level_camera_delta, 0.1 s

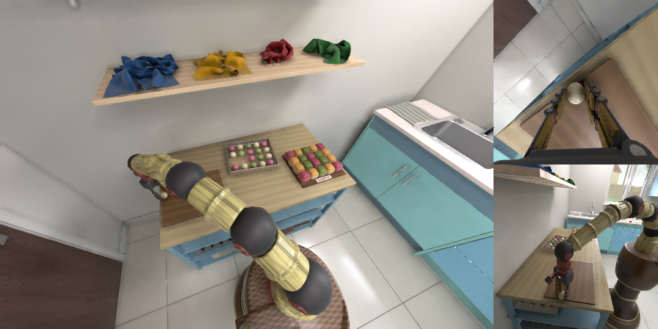R -479 843 471, 0 100 -1, 29 1 96, 38. Base. Camera 1741, 0 77 64, 100 -1 0

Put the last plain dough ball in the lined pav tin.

R500500500500500500514
